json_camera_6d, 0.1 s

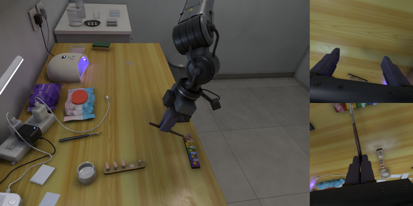R 30 67 618, -41 73 54, 11 63 -77, 7. L 41 300 310, -19 78 60, 16 63 -76, 94. Base. Camera 540, 7 -77 -63
{"right": {"position": [0.030, 0.067, 0.618], "rotation": [0.906, 0.254, 0.338, 0.110, 0.631, -0.768], "gripper": 0.007}, "left": {"position": [0.041, 0.300, 0.310], "rotation": [0.970, 0.048, 0.237, 0.156, 0.629, -0.762], "gripper": 0.094}, "base": [0.000, 0.000, 0.000]}

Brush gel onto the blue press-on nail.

{"right": {"position": [0.032, 0.068, 0.619], "rotation": [0.906, 0.254, 0.338, 0.110, 0.631, -0.768], "gripper": 0.008}, "left": {"position": [0.041, 0.300, 0.310], "rotation": [0.970, 0.048, 0.237, 0.156, 0.629, -0.762], "gripper": 0.094}, "base": [0.000, 0.000, 0.000]}
